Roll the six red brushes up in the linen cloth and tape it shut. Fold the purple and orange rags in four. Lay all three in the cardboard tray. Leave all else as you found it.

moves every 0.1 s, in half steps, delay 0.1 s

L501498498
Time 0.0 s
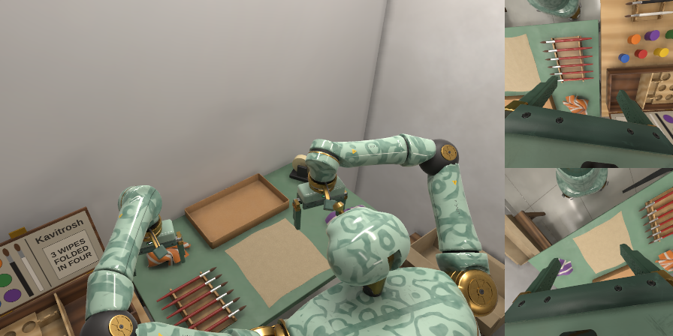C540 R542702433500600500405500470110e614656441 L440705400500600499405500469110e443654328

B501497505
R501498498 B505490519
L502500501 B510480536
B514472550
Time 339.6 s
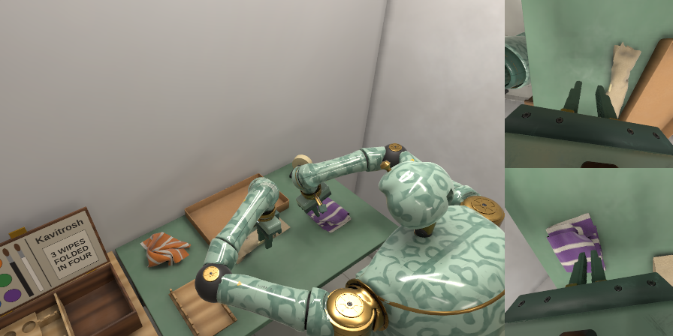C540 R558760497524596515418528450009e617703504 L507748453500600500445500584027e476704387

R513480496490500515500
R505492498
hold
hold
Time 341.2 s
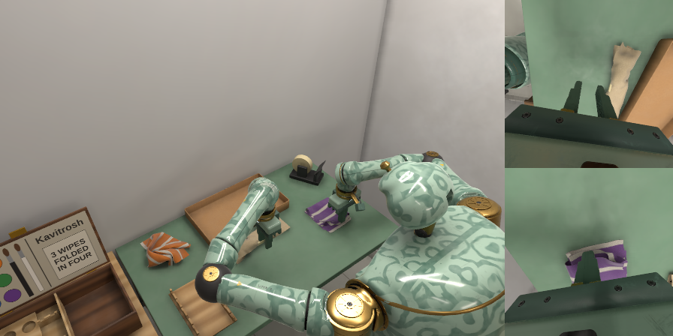C540 R575770494500600500419500442000e645719508 L507748453500600500445500584027e476704387

R480500483
R480498483
R480498483
R480500483
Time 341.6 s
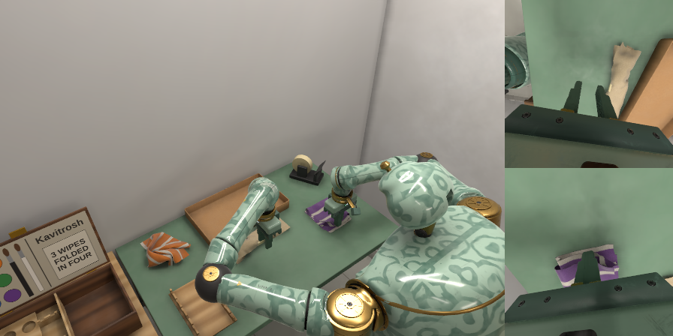C540 R571770491500600500419501442000e640719508 L507747453500600500445500584027e476704387

R480500483
R480500483
R480500483
R480498483
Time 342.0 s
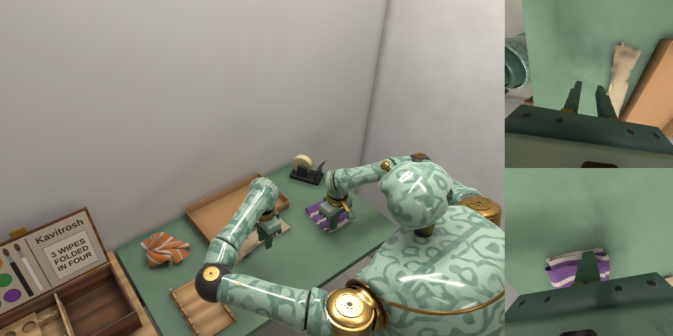C540 R566771487500600500419501442000e635719507 L507747453500600500445500584027e476704387

R480498483
R480496483e478506495
R483486489
R485474494
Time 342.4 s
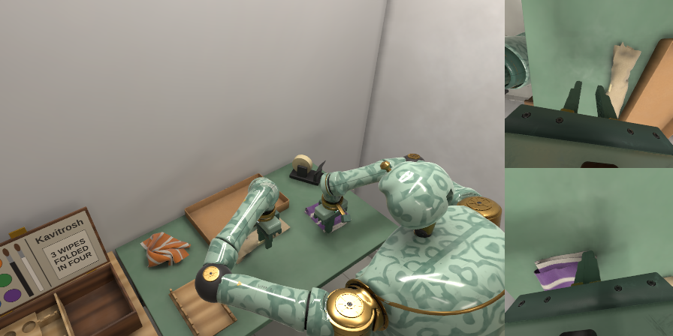C540 R562770484500600500419500442000e630719506 L507748453500600500445500584027e476704388

R488462501
R493462505500500500510
R498468521500500500508
R503478538500500500504
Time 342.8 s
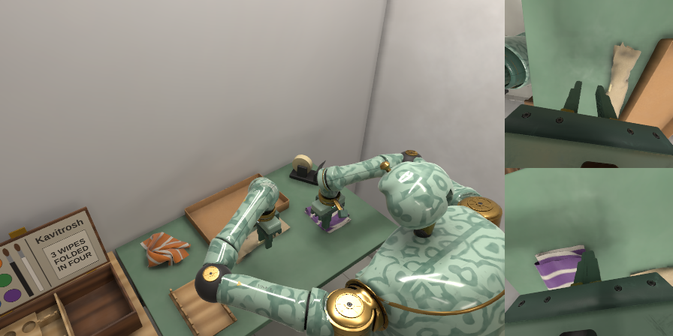C540 R559763485500600500419500442009e628713507 L507747453500600500445500584027e476704387

R507486551
R508490558499500502508
R509492561
R511494557
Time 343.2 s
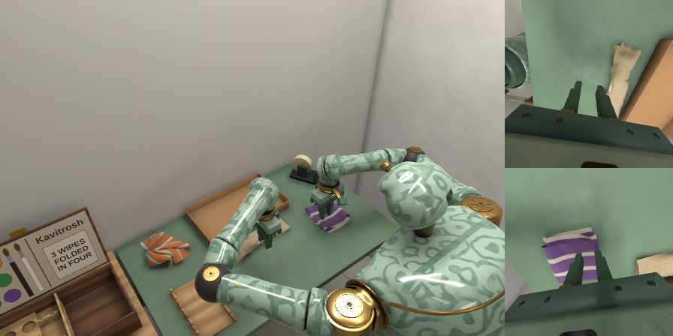C540 R561760496500600500419500442022e632712508 L507747453500600500445500584027e476704387

R507496535
R503498511
hold
hold
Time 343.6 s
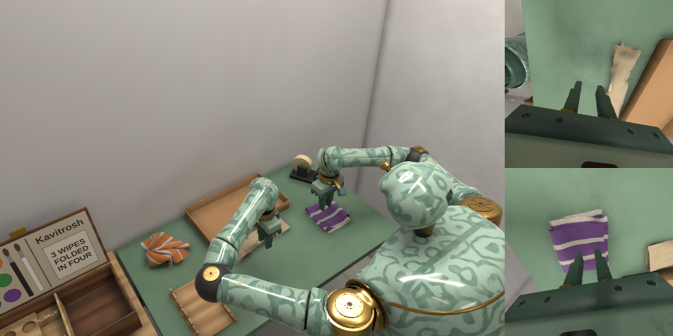C540 R562759503500600500419500442022e634712508 L507748453500600500445500584027e476704387

R503514508502500501506
R506530514500500500510e506528497
R508534515e507532495
R507530513
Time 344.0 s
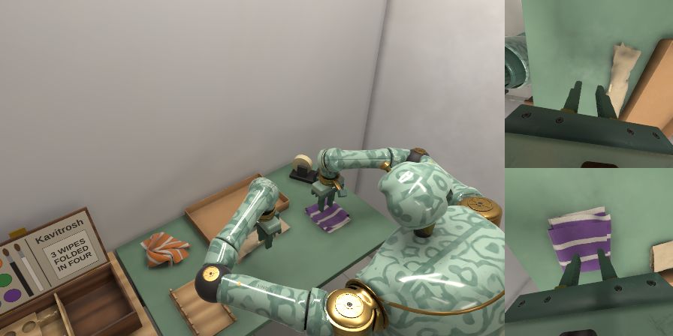C540 R563764505500600499419500442032e635717508 L507747453500600500445500584027e476704387

R503524506
R501520503
R500518500
R501516498
